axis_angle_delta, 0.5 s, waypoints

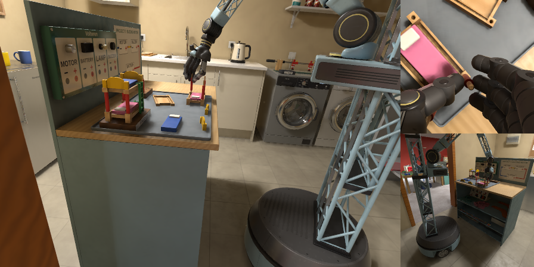R 759 -11 936, 19 32 -93, 94 -35 7, 9, tips 0 -16 175, 30 14 178, 0 17 179, -30 14 178. Base. Camera 184 1088 1139, 38 -83 -40, -89 -44 8

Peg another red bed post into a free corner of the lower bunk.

position: 0.0 0.0 -0.8; rotation: -0.12 -0.98 0.17 0.1; gripper: 0.0; thumb: 0.0 0.2 -0.1; index: 0.0 0.1 0.0; middle: 0.0 -0.4 -0.1; ring: 0.0 0.1 0.0
base: 0.0 0.0 0.0
